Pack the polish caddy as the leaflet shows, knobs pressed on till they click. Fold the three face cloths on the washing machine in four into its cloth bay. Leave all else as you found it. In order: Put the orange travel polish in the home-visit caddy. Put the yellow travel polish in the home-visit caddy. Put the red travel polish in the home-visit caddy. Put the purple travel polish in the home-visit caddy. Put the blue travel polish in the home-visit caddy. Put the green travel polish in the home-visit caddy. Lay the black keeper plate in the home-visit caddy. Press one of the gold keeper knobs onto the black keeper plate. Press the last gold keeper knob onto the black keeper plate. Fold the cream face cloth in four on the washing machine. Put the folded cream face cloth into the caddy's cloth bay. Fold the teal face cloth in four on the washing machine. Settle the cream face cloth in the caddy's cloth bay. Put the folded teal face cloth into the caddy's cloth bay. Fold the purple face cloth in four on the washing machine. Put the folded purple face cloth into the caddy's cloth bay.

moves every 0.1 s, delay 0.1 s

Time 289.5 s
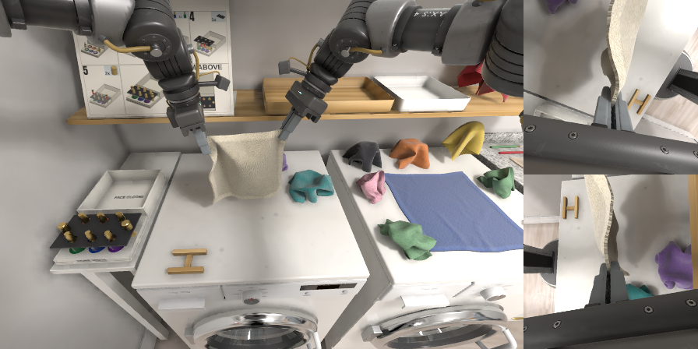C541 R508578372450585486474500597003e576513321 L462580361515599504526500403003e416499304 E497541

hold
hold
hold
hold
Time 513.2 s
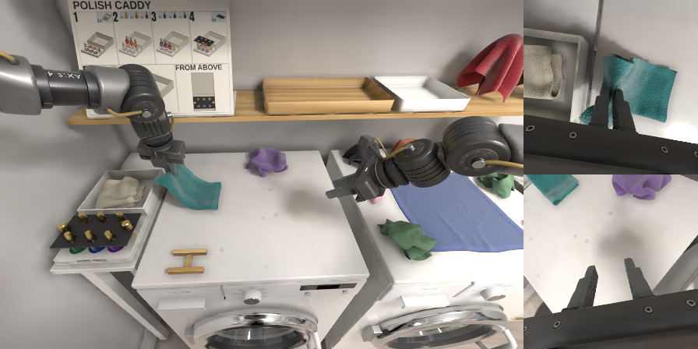C541 R544609356444573539557500582040e634544298 L425611379486594530599515499007e400522313 E497541

L468498498500500507500
L466498498500500507500
L466498498500500508500
L467497498500500508500
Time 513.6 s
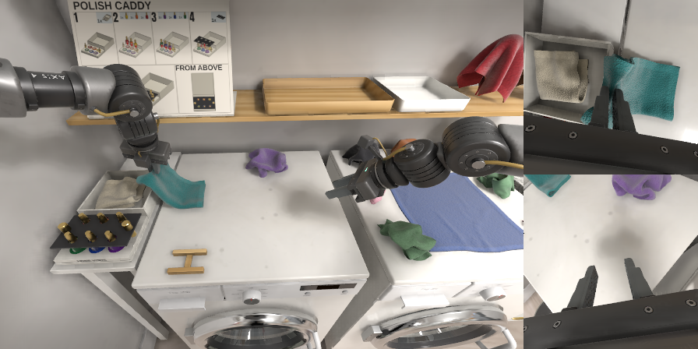C541 R544609356444573539557500582040e635544298 L412611378477593530597524499007e395523312 E497541

L468497498500500508500
L467497498500500508500
L468497498501499507500e487506496
L470497498501499507500e487507496
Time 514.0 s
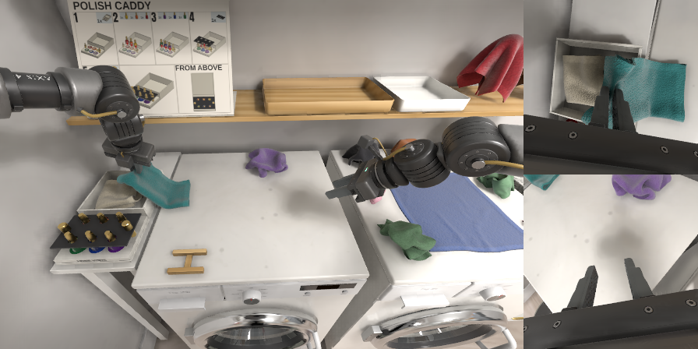C541 R544609356444573539557500582040e634544298 L399610378468590530594534499007e392523310 E497541

L472497498500500507500e490504496
L474496499500500507500e496499497
L477495499500500506500
L478495499500500506500
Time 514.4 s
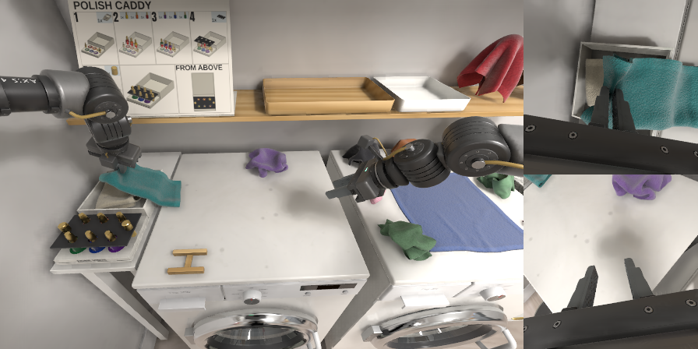C541 R544609356444573539557500582040e635544298 L388608377460586530591542499007e388524308 E497541

L479495499500500505500
L480495499500499505500
L481493499500499505500
L483492499500499505500
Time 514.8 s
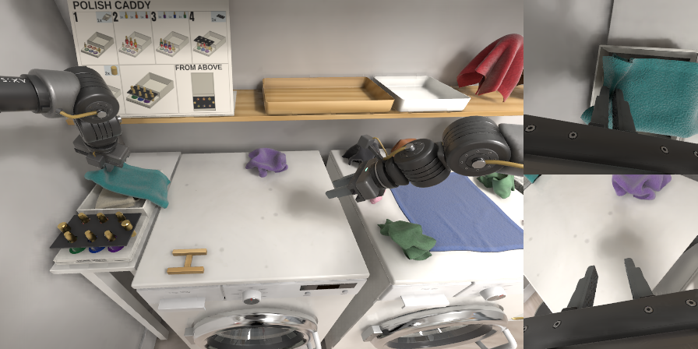C541 R544609356444573539557500582040e635544298 L379606376454584530588548500007e386524307 E497541

L483492499500499505500
L484492499500499505500
L485492499500499504500
L488492499500499504500
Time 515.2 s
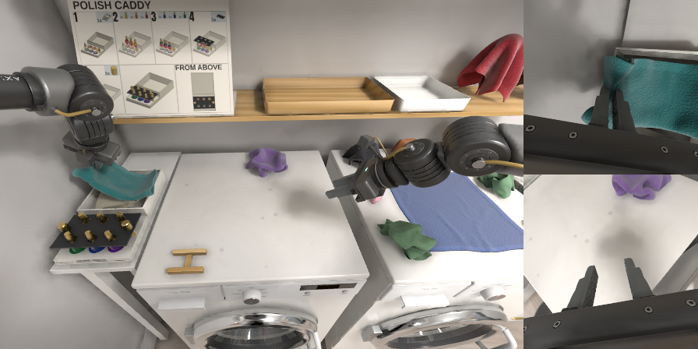C541 R544609356444573539557500582040e634544298 L372603376448580529584554500007e385523306 E497541

L492494500
L497497500
hold
hold
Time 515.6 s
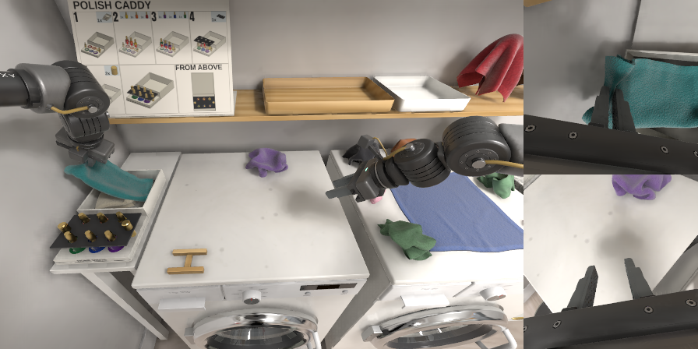C541 R544609356444573539557500582040e634544298 L369601376446579529582557501007e385522306 E497541

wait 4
L498496501500502500500
L496491502501503500500
L495490503501504500500
L496492502
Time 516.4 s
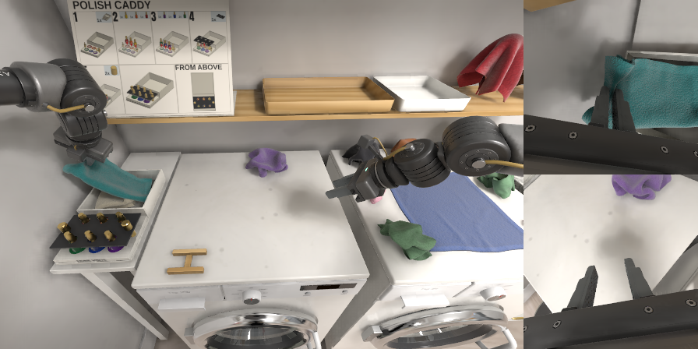C541 R544609356444573539557500582040e634544298 L368600376446579530583556500007e384521304 E497541

L497495502500502500500
hold
L499502501
L500506500500499500500
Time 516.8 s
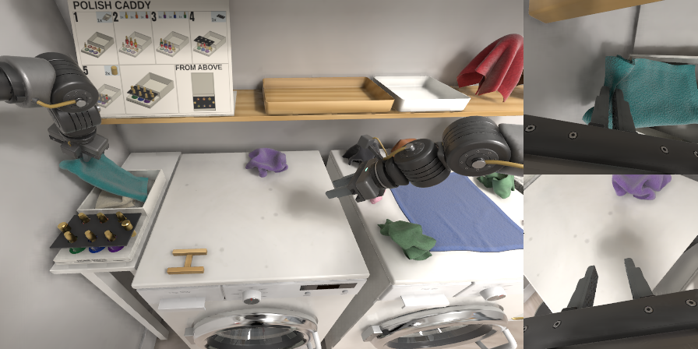C541 R544609356444573539557500582040e634544298 L367598377448579532583556497007e383520303 E497541

L500510499500497500500
L500513499500496499500
L501515500500496499500
L501516500500496499500
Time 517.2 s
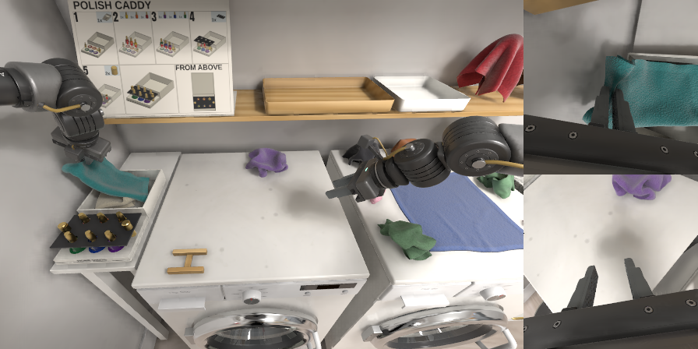C541 R544609356444573539557500582040e634544298 L367601377447579530583556500007e383522305 E497541

L502514499500497499500
L502513499500497499500
L504512499500497499500
L505512500500497499500
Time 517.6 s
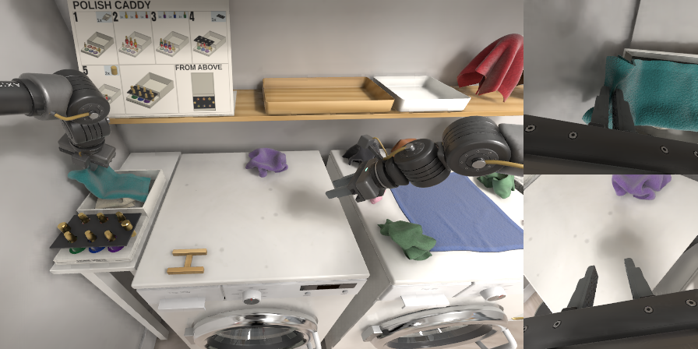C541 R544609356444573539557500582040e634544298 L368607377447580528584554504007e384526307 E497541

L506512499500497499500
L506512499500497498500
L504508499
L502503500
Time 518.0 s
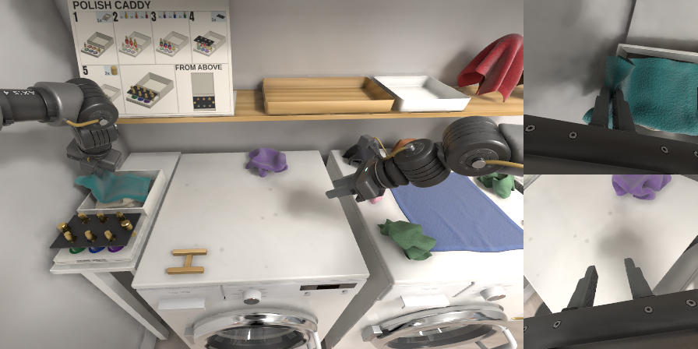C541 R544609356444573539557500582040e634544298 L370612377447581525585553507007e386529309 E497541

hold
hold
hold
L502501500501499500500
L504503501
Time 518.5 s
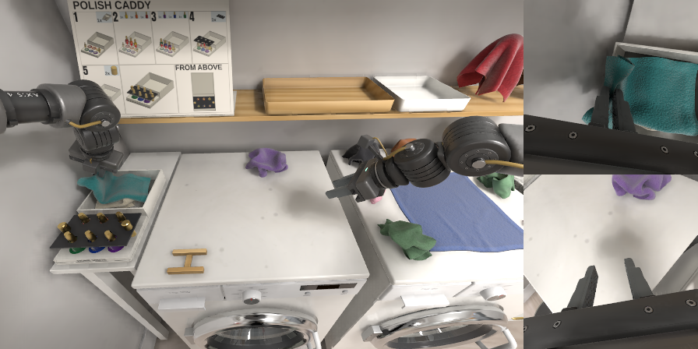C541 R544609356444573539557500582040e634544298 L370613377448582525585552507007e386530309 E497541

L508506502502498500500
L512508503503497500500
L515511503504497500500
L517513503504497499500e511505507
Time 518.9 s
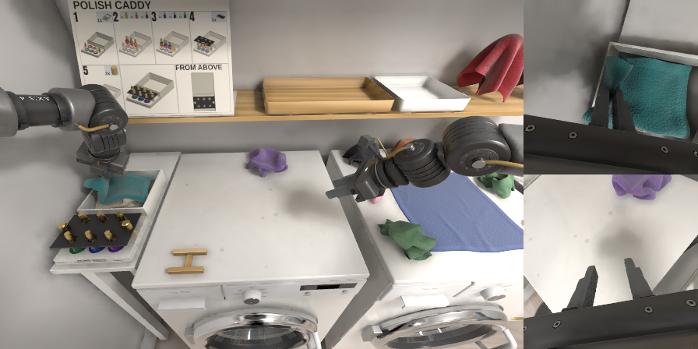C541 R544609356444573539557500582040e634544298 L374615378447581526585552511007e388531311 E497541

L518513504504497499500
L519512504505497499500
L517512503504497500500
L515511503503497500500
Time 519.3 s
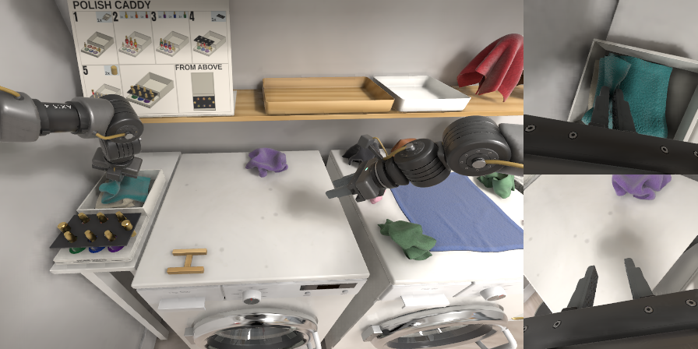C541 R544609356444573539557500582040e634544298 L381620379447580529585550517007e392534314 E497541

L510507502503498500500
L507505502
hold
hold
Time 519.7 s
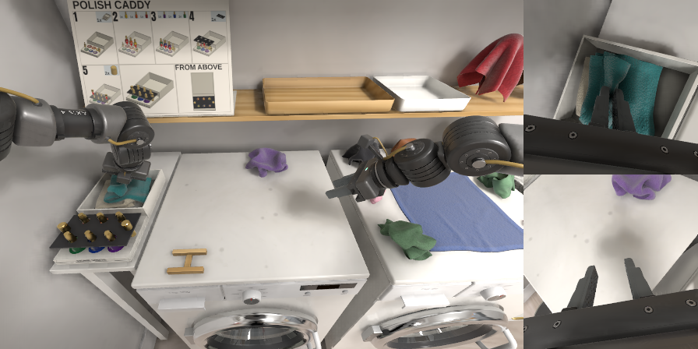C541 R544609356444573539557500582040e634544298 L385623380446579530584550521007e395536316 E497541

L500499500
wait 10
L500500500500500500523
hold
hold
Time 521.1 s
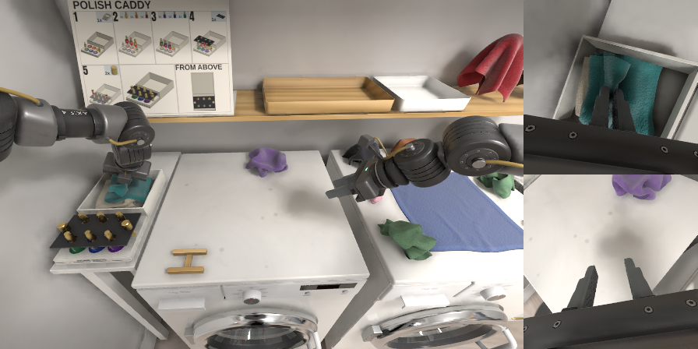C541 R544609356444573539557500582040e634544298 L385623380446579530584550520015e396536316 E497541

hold
hold
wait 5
L503500500500500499500
L509501500501501498500
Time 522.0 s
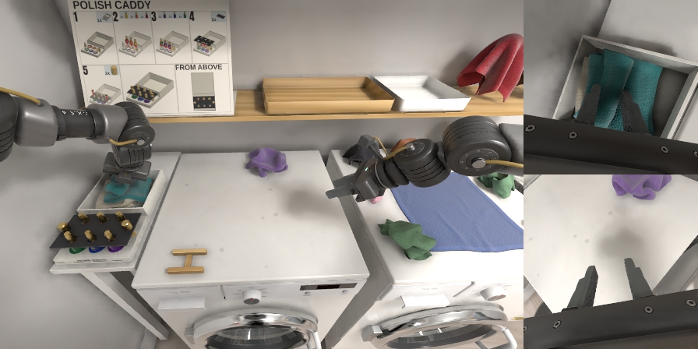C541 R544609356444573539557500582040e634544298 L385623380446579530584550520030e396536316 E497541

L514501501
L515501501501502498500
L515501501501502498500
L515501501501502497500
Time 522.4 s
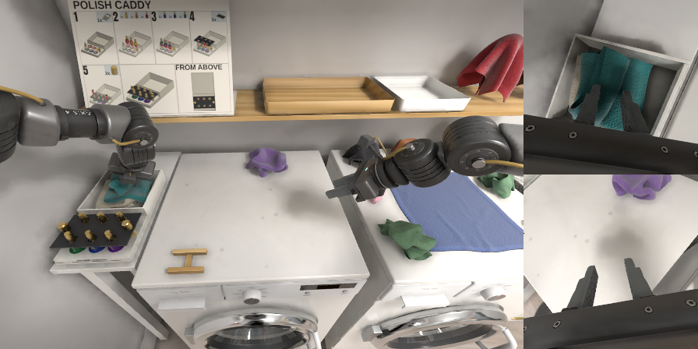C541 R544609356444573539557500582040e634544298 L390624381449580532586548520030e397536316 E497541

L515501502501501497500
L515502502501502498500
L514499499501502497503
L511493495501502495500
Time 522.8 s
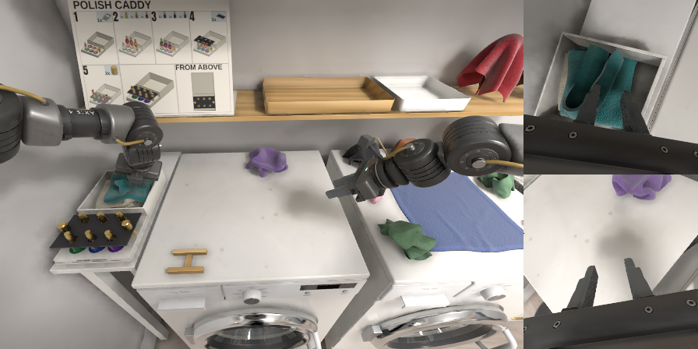C541 R544609356444573539557500582040e635544298 L395624381452581534588544518030e398536317 E497541

L508488493500502493507
L508487491500503492500
L507487491500502492503
L508487492500502492500
